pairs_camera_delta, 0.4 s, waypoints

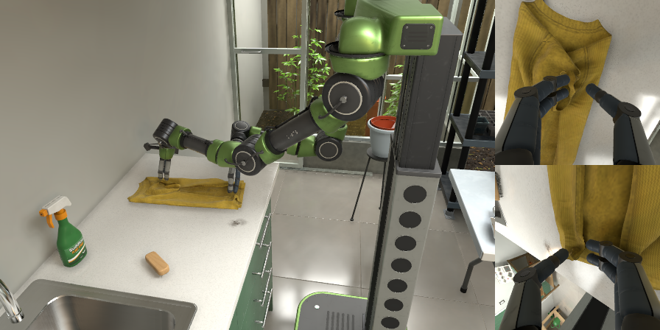R -58 86 1479, -10 99 -12, 10 13 99, 26, tips 0 -22 146, 12 21 147, -12 21 147. L -320 33 1554, -19 82 54, -1 -55 83, 24, tips 0 21 146, 12 -20 147, -12 -20 147. Base. Camera 994, -5 -87 -50

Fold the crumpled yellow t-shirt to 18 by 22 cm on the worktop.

R: position x=-9 y=-41 z=+29 rotation rx=+6.0 ry=+7.5 rz=+1.1 grip=+4 thumb thumb_x=+0 thumb_y=-2 thumb_z=+0 index index_x=+0 index_y=+2 index_z=+0 middle middle_x=+0 middle_y=+1 middle_z=+0 | L: position x=-8 y=+2 z=-48 rotation rx=+0.9 ry=-5.3 rz=-3.1 grip=+4 thumb thumb_x=+0 thumb_y=+2 thumb_z=+0 index index_x=+0 index_y=-2 index_z=+0 middle middle_x=+0 middle_y=-2 middle_z=+0 | base forward=+0 left=+0 turn_left=+0.0
